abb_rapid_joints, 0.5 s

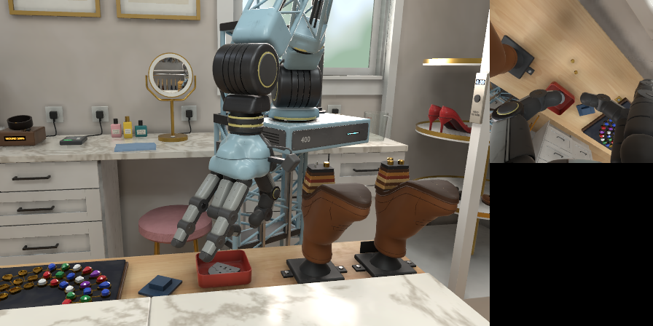R joints 28 35 -28 111 25 40 6, 455 -463 155, -1 1 -100, 24 -97 -1, 30, tips 0 -28 158, 30 120 161, 0 25 160, -30 124 157. Torso joints 519. Camera 987 -836 436, -80 56 -24, 57 82 1
MoveAbsJ [27.5,35.5,-28.0,111.3,24.9,40.0,5.5], vmax, fine, tool0;
g_MoveTo 30.0;
Set_thumb [0.0,-28.1,158.0];
Set_index [30.3,120.5,160.8];
Set_middle [0.0,25.2,160.0];
Set_ring [-30.3,124.5,156.9];
Set_torso [518.7];

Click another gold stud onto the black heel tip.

MoveAbsJ [33.5,45.1,-21.5,109.7,30.3,30.7,0.3], vmax, fine, tool0;
g_MoveTo 29.9;
Set_thumb [0.0,-27.9,157.7];
Set_index [30.3,122.6,158.5];
Set_middle [0.0,24.6,159.9];
Set_ring [-30.3,124.1,157.2];
